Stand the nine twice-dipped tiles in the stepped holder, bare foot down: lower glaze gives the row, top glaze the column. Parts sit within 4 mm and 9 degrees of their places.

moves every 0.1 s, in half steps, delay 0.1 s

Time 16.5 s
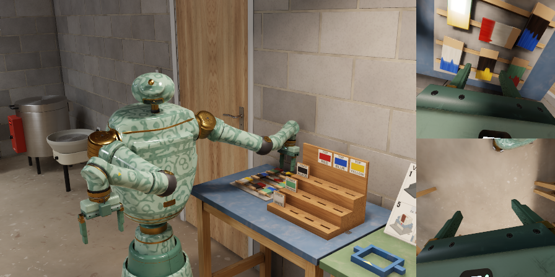C517 R412678555500600501580499560110e456653603 L598715788492599494438500578063e559663734

L500538506500498500500
L500534503
L500526500
L500518500
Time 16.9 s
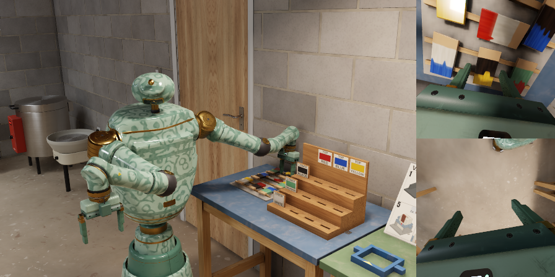C517 R412678555500600501580499560110e456653603 L598722789492599493437500578063e557665737

L500510500
L499504501
hold
L500500500
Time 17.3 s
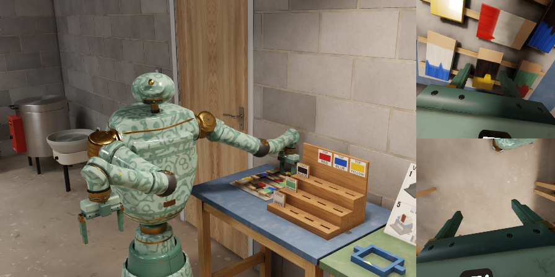C517 R412678555500600501580499560110e456653603 L598726789492599494437500578063e556666738

L500500500500500500472
hold
hold
hold
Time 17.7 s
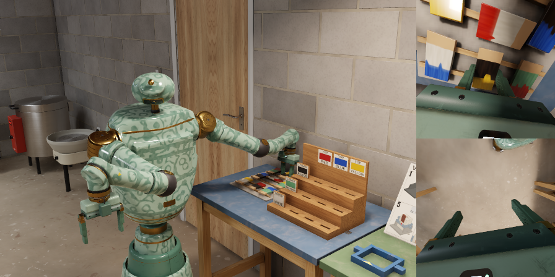C517 R412678555500600501580499560110e456653603 L598726789492599494437500578044e556666738

L500494500
L497478497
L496458493501500499500
L489434477503502494500
L484418460506502492500e516498421
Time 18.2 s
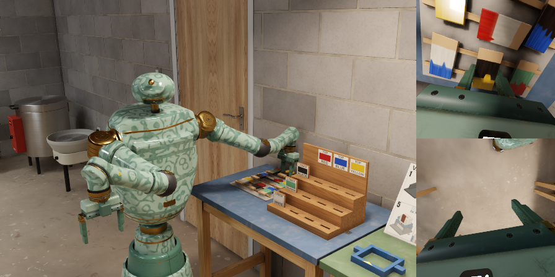C517 R412678555500600501580499560110e456653603 L598722788493600494437500578044e557666735

L477416441507502490500
L475422433509500489500
L472430424510500488500
L474436420512502486500
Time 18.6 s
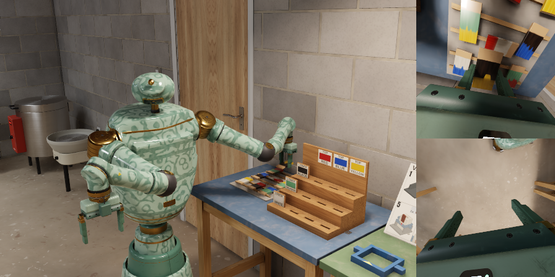C517 R412678555500600501580499560110e456653603 L594705777501600500438501578044e560665716

L477440415513502485500
L478442413513502485500
L483444409515502483500
L487448408515502483500
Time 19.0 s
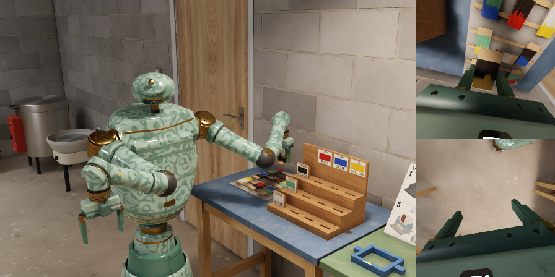C517 R412678555500600501580499560110e456653603 L589692760513599510439500579044e556665694

L494450406513500482500e447514415
L498452405515500481500
L505456404516502479500
L514462401516502479500
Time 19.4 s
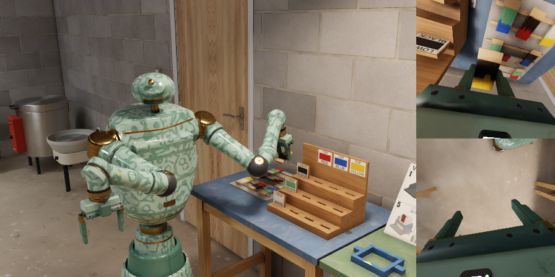C517 R412678555500600501580499560110e456653603 L588682743525595519439500579044e545668676

L525468402516500479500
L534472402518500478500
L544478404516502476500e441538484
L551484405516502476500
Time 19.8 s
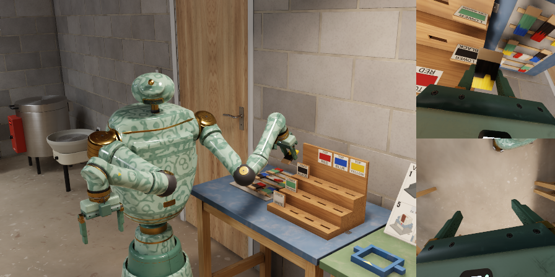C517 R412678555500600501580499560110e456653603 L592674720541586532439499580044e530673665

L558490410516502476500
L562494411516502479500
L567498414516502479500
L572500416515502478500e505514517
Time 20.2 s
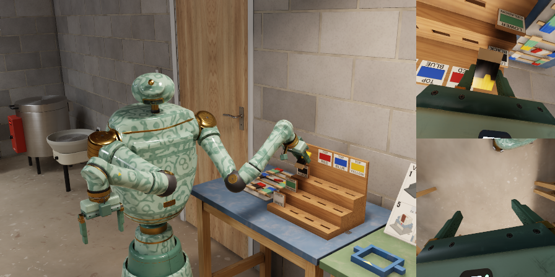C517 R412678555500600501580499560110e456653603 L604671700554574541440499580044e523679665

L576504420515502478500e516510520
L577508424513504479500e526500519
L578510426512504481500e534488515
L580512427513502482500e542478512
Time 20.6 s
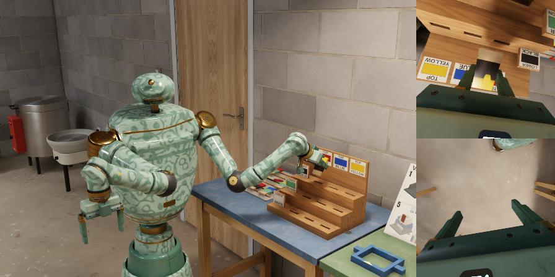C517 R412678555500600501580499560110e456653603 L619672683564560548440500580044e525680668

L577514433513502482500
L572518440510502485500
L559518455507502487500
L545518469506502489500
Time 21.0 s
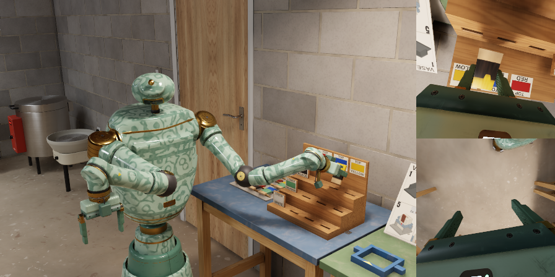C517 R412678555500600501580499560110e456653603 L634675668571547552441499580044e535674669

L529516481504504493500
L520516489502502496500
L511512497500500497500
L506510500
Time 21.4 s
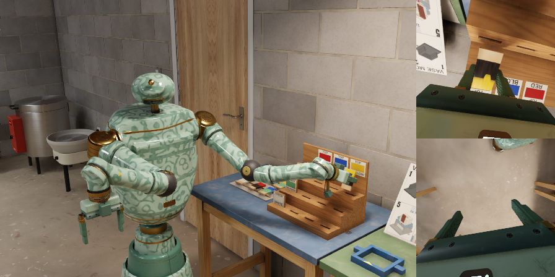C517 R412678555500600501580499560110e456653603 L641679662574541553442500581044e540669670

L501506501
hold
hold
hold
hold
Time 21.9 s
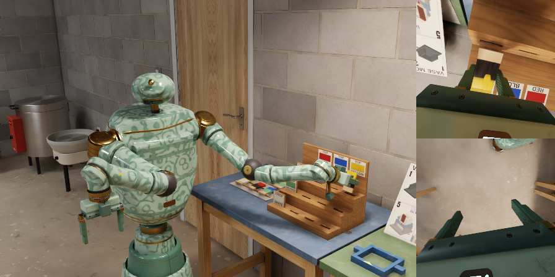C517 R412678555500600501580499560110e456653603 L642681662574541553442500581044e541668671

L501498501506500492500
L503498503512500486500
L504498504516502479500
L506498506518502475500
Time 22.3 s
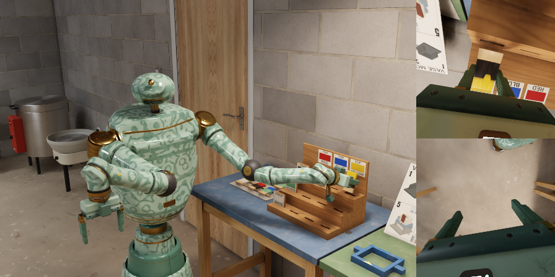C517 R412678555500600501580499560110e456653603 L643681662577533555442500581044e541669672

L504504507519502474500
L504510504518502475500
L503518503512500483500
L500520503506500492500
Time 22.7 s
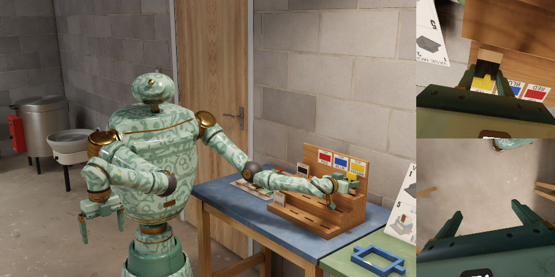C517 R412678555500600501580499560110e456653603 L644682663581512557443500582044e541673675

L499522501
L499524501
L501522501
L500510500
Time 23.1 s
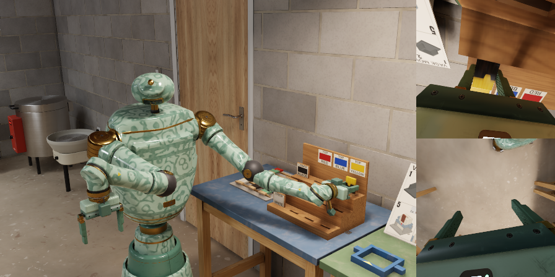C517 R412678555500600501580499560110e456653603 L644687663582509557443500582044e542672676

L499504501
hold
hold
L500498500500500500516
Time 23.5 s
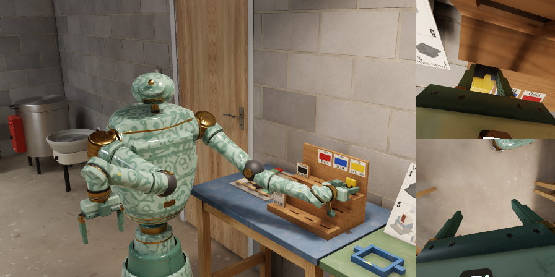C517 R412678555500600501580499560110e456653603 L644688663582510557443500582044e542671675

hold
hold
hold
L497498500500500500503
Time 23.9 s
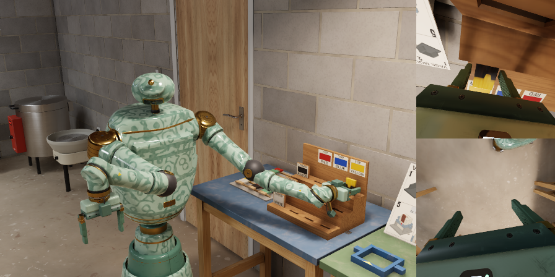C517 R412678555500600501580499560110e456653603 L644688663582510557443500582060e542671675

L483494494
L466490488499500501500
L445488489496500507500
L429486501490500512500
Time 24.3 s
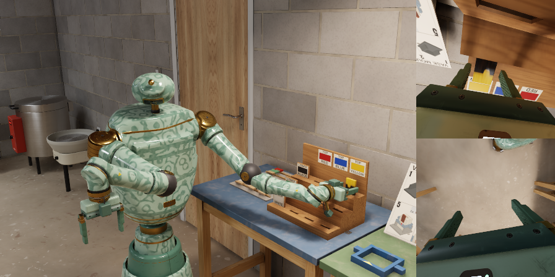C517 R412678555500600501580499560110e456653603 L639687661582511557443500582063e539675675

L420488523487498518500
L418490545484498524500
L419494563482498528500
L419498577479500531500e435538507
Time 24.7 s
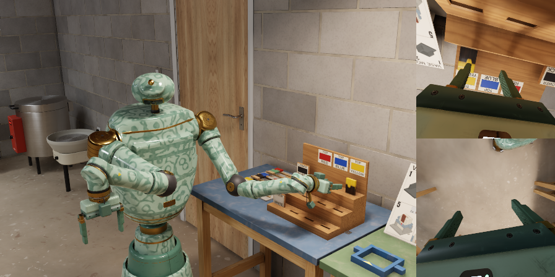C517 R412678555500600501580499560110e456653603 L623685667579529554443500582063e524688676

L421500586478500532500e445528506
L427502591478498532500
L433504592478498532500
L435506595478500532500
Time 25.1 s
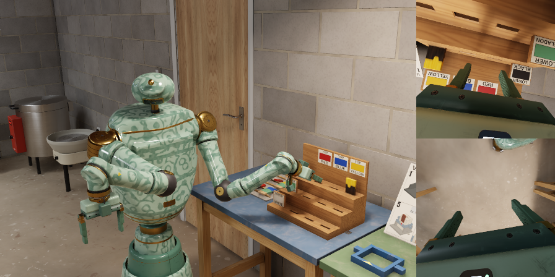C517 R412678555500600501580499560110e456653603 L609685683571551548444500583063e512694677

L438506597478500532500
L441508600479500533500e516482479
L445510602478500535500e537474481
L449512603478500535500
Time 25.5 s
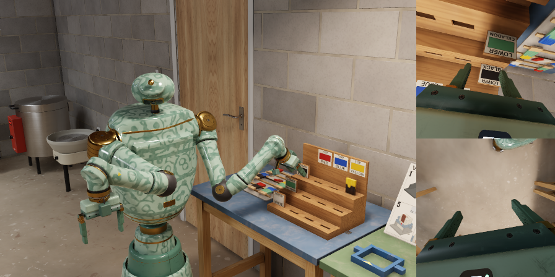C517 R412678555500600501580499560110e456653603 L595687705556574537445500583063e509693673

L451514602479500533500
L452516601479500533500
L454518602478500535500
L456520602477500533500
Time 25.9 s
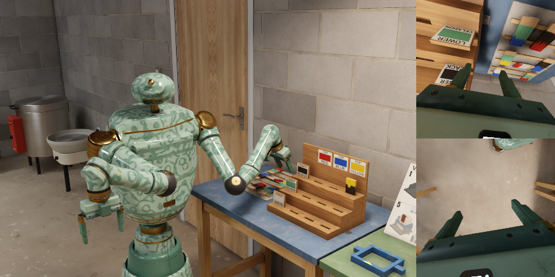C517 R412678555500600501580499560110e456653603 L585690727537590524446500584063e523685671

L459522602477500533500
L459524602478500535500
L461526604478500535500e595446583
L462528602478502535500e582446593
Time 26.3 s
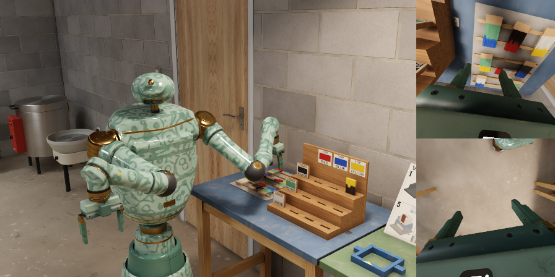C517 R412678555500600501580499560110e456653603 L576695748514599509446500584063e544674681

L465532600478502535500e567456605
L465534600478502535500e549472616
L466538601479500533500
L469540598481500532500
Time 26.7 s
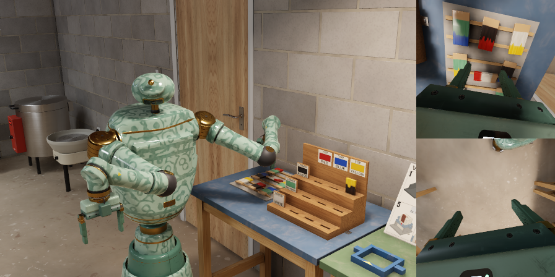C517 R412678555500600501580499560110e456653603 L570701767492600495447500585063e558665702

L475544590482502528500
L482546577485502522500
L492540552493502515500
L501528527498500507500
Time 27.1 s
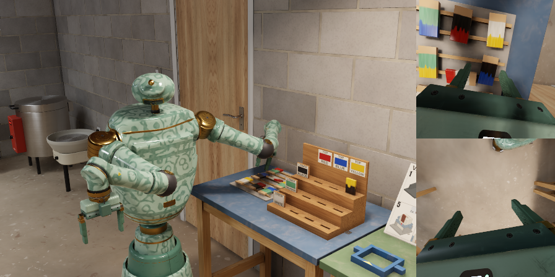C517 R412678555500600501580499560110e456653603 L564712787470593481447501585063e560664726

L504516510500500503500
L501506504
hold
hold
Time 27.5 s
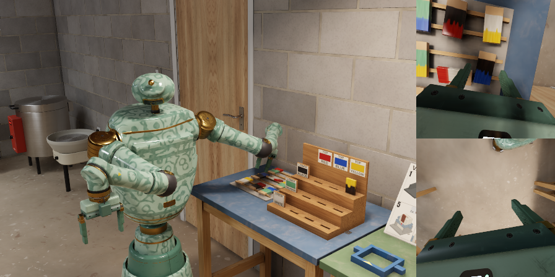C517 R412678555500600501580499560110e456653603 L564715789468593480447500585063e558665732

hold
L496516498
L490534496
L489542494
L490538496
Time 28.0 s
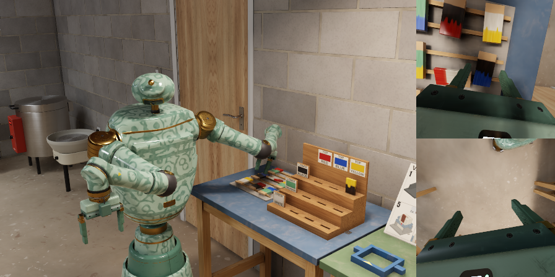C517 R412678555500600501580499560110e456653603 L563718788468593480447500585063e557667731

L494528497
L497518500
hold
hold
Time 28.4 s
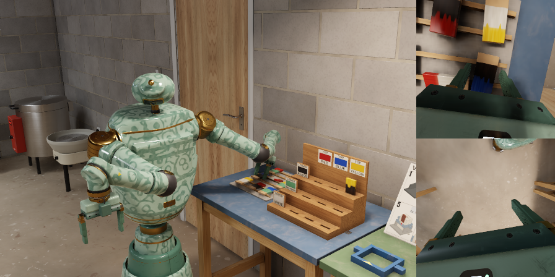C517 R412678555500600501580499560110e456653603 L562725788468593480447500585063e555671731

hold
L499500499500500500472
hold
hold
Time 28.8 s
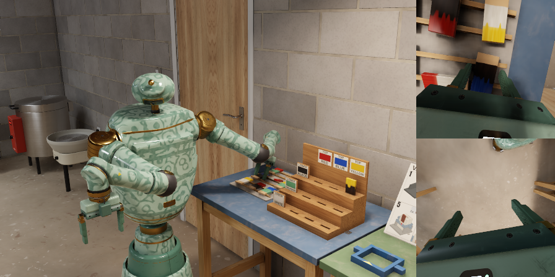C517 R412678555500600501580499560110e456653603 L562725788468593480447500585047e555671731

hold
L500488500
L500470497500500497500
L503446486503500494500
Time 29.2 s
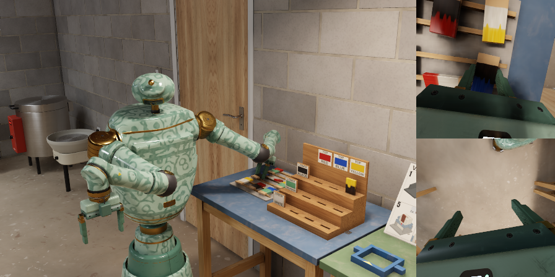C517 R412678555500600501580499560110e456653603 L562723788468593480447500585044e556671730

L508426465506498492500
L513418447509498486500e520474428
L517424431510498482500
L520436420512498481500
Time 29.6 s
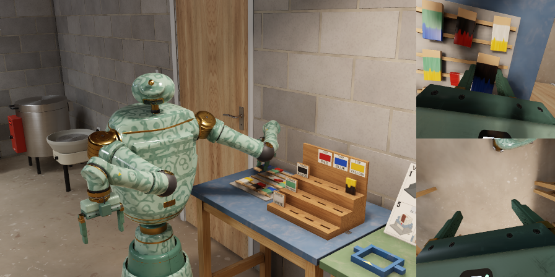C517 R412678555500600501580499560110e456653603 L564708779477596486447500585044e559666720

L523444414513498479500
L526450409513498476500
L529454406515498475500
L532458406515498475500
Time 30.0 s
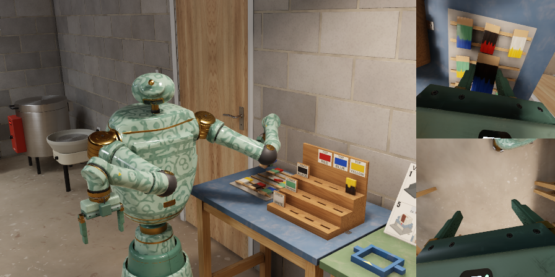C517 R412678555500600501580499560110e456653603 L569697761494600496446500584044e559662699

L534462407516498476500e450504398
L536464408518498475500
L541466406518498472500
L543468406518498472500
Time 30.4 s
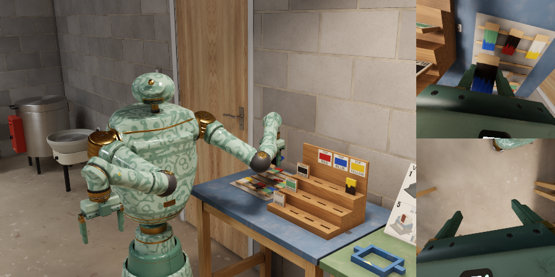C517 R412678555500600501580499560110e456653603 L577689742512599509444499583044e549662677

L548470408518498472500
L552472409518498472500e421534451
L555474412518498472500
L560478415521498472500
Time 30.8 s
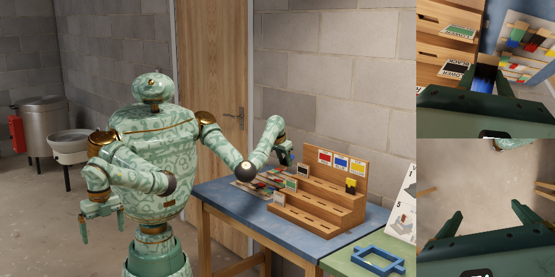C517 R412678555500600501580499560110e456653603 L587682722531592522443500582044e533667663

L566480415519498471500
L569482418519500471500
L573484420521500469500
L576488423522500471500e485536522
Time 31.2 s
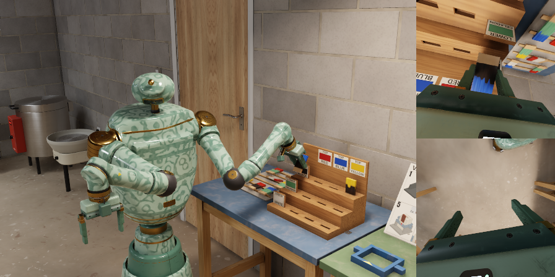C517 R412678555500600501580499560110e456653603 L601678704548580535442500581044e521674660

L578492426522500471500
L581496431521500472500
L579500436518502472500
L571506447518502475500
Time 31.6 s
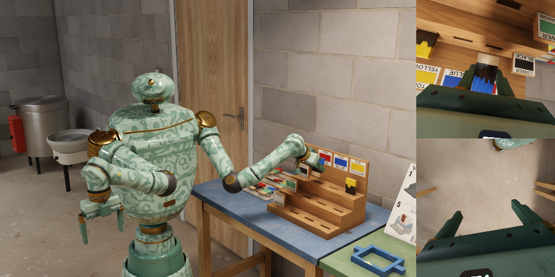C517 R412678555500600501580499560110e456653603 L617677688562563546441500580044e520679664

L556512460515502481500
L543514473510502485500
L530516485506502489500
L519516493504500493500
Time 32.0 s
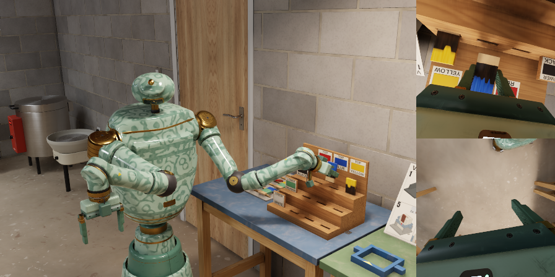C517 R412678555500600501580499560110e456653603 L628680679571550551442500581044e525681668

L508514500503500497500
L503508503
L501502504501500499500
hold
